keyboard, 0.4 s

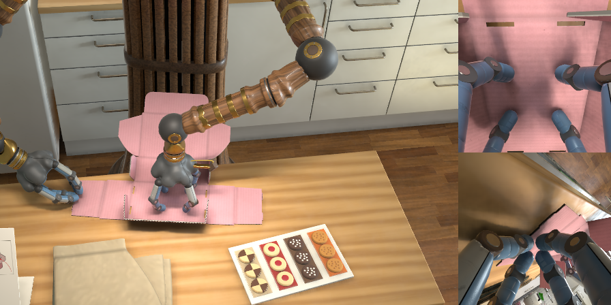R -384 1490 1280, 74 67 -3, 67 -74 -2, 11, tips 0 -15 179, 16 0 179, 0 15 179, -16 0 179. L -87 1495 1276, 0 100 0, 68 0 -73, 77, tips 0 49 179, 49 0 178, 1 -48 178, -48 1 178. Base. Camera 2365, 3 71 70, 100 -5 0

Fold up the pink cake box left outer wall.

R> d7 r25 L> z2 index 0 -1 1
